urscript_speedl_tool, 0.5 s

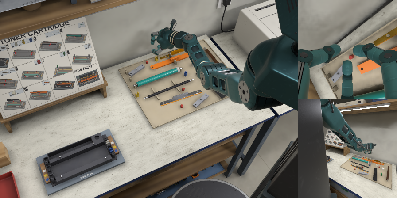R 63 1149 1169, -42 82 39, 60 57 -56, 24, tips 0 -22 153, 17 10 152, -17 10 153. Base. Camera 1252, 2 80 60, 100 -3 0

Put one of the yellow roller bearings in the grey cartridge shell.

speedl(in_tool([0.001, 0.043, 0.061, 0.00, 0.00, 0.00]), a=5)
rq_move(214)
set_thumb([0.000, 0.000, 0.000])
set_index([0.000, 0.000, 0.000])
set_middle([0.000, 0.000, 0.000])
set_base([0.000, 0.000, 0.000])
